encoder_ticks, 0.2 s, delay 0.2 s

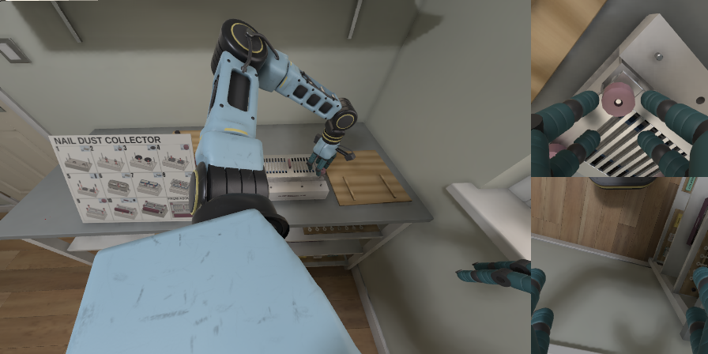R joints 108 22 -87 99 108 -97 -11, 411 -21 275, 0 0 -100, 0 100 0, 112, tips 19 -66 131, 19 66 131, -19 66 131, -19 -66 131. L joints -25 117 -1 104 106 -62 43, 408 461 103, -3 7 -100, -89 -46 0, 32, tips 19 24 131, 19 -24 131, -19 -24 131, -19 23 131. Torso joints 701. Base. Head 72 49. Camera 77 76 579, 20 63 -75, 95 -30 0
3274,2298,1058,3174,3275,948,1917,112,19,-66,131,19,66,131,-19,66,131,-19,-66,131,1769,3377,2041,3227,3255,1339,2539,32,19,24,131,19,-24,131,-19,-24,131,-19,23,131,701,0,0,2048,2871,2603

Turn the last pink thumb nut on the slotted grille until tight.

3275,2298,1059,3173,3276,946,1917,112,19,-66,131,19,66,131,-19,66,131,-19,-66,131,1765,3424,2014,3224,3343,1356,2988,21,19,18,130,19,-19,131,-19,-19,131,-19,19,131,700,0,0,2048,2870,2603
